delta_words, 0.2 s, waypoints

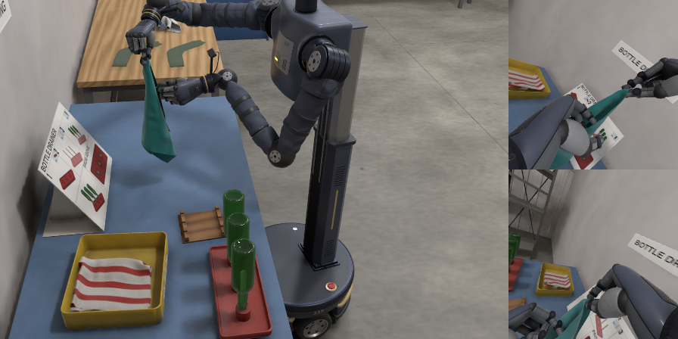R -333 690 1543, 2 91 -42, -42 -38 -83, 0, tips 14 37 126, 17 51 126, 7 45 63, -10 43 56, -22 41 51. L -296 790 1566, -91 17 37, 37 0 93, 11, tips 15 -29 124, 15 -65 125, 6 -44 74, -10 -40 66, -22 -39 60. Base. Camera 1163, 1 58 81, 100 -2 0

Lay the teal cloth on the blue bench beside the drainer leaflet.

R near 1t505531487i506473487m500499500r500500500l500500500 L left 11 down 8 away 9 tipaway 0 open 1t500500500i500499500m500500500r500500500l501501499 B500500500
